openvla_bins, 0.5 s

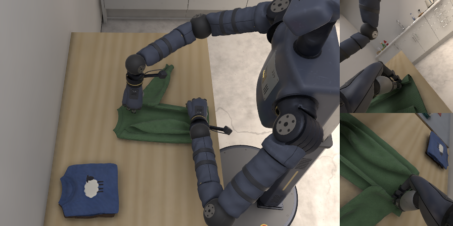R -127 -34 1557, -5 19 98, -10 98 -19, 0, tips 11 41 124, 18 51 126, 4 54 127, -13 47 121, -28 49 109. L 117 -11 1554, -5 10 99, -6 99 -10, 0, tips 16 -44 125, 22 -57 127, 2 -47 126, -13 -47 121, -28 -49 109. Base. Camera 1327, 4 -54 -84

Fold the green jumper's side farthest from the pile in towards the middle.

128 137 126 134 128 129 0 128 128 128 128 128 128 128 128 128 128 128 128 128 128 128 128 130 130 134 128 130 0 128 128 128 128 128 128 128 128 128 128 128 128 128 128 128 128 128 128
